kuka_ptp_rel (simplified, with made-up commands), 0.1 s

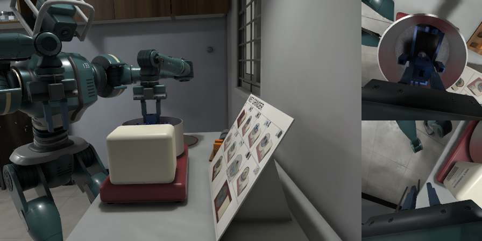R joints 115 53 -96 129 -68 92 -90, 325 -179 229, -1 1 -100, 26 97 1, 26. L joints 91 46 -78 125 98 -99 25, 350 148 186, 0 -2 -100, 82 57 -1, 36. Torso joints 320. Base. Camera 1026 -546 379, -61 77 -20, 79 61 -5

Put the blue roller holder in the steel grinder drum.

L: PTP_REL {A1 -1.22, A2 0.19, A3 -0.80, A4 0.31, A5 -1.64, A6 0.89, A7 -0.10}
L: GRIP(21.3)
